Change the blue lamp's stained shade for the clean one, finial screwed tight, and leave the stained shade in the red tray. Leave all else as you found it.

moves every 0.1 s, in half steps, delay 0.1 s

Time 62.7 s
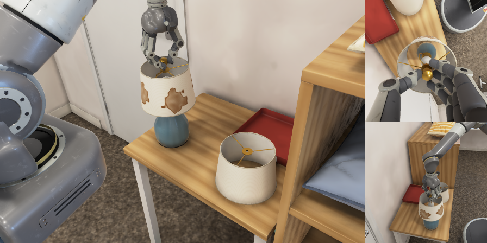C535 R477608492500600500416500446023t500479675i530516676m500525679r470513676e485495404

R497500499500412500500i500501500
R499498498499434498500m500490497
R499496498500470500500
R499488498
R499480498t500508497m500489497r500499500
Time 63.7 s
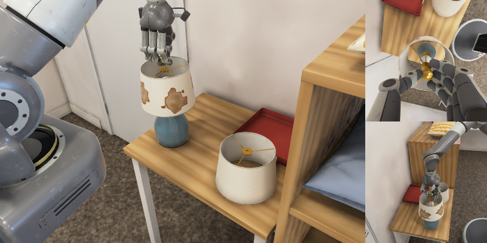C535 R476605492500600501456500410023t500479675i530516676m500525679r470514676e487495402

R507478475499516498500
R517462452500532500500t500506498i500501500
R526468422501550502500
R532486402501564502500m500489496r500501500e507448423
R533498397498578501500t500506498e500450424
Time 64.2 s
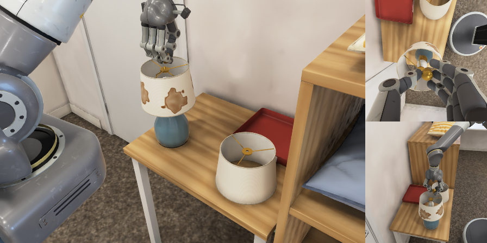C535 R481599479500600501432501427023t500479675i530516676m500524679r470514676e487483389

R530500402498586501500
R527506419498590501500
R522516434499594503500t500508497i500499500m500488496r500499500
R519528447498594501500
R515536454498594501500
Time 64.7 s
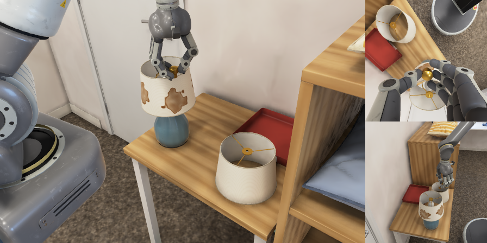C535 R487600458500600500400500493023t500479675i530516676m500525679r470515676e483474377

R510546463500594500500
R512558467500594500500t500507498
R510568472500590500500
R508578477500590500500
R504588483500588500500t500507498
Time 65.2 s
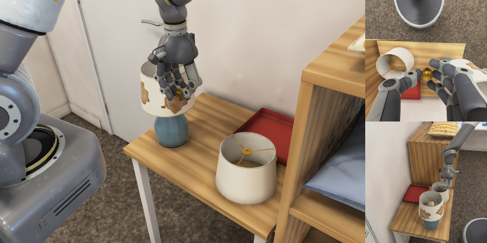C535 R491617447500600500439500579023t500479675i530516676m500525679r470514676e481475383

R502596488500584500500t500506498i500501500r500501500
R501604493500582500500
R501608497502580499500
R500608500501578497500
R500608500499574498500
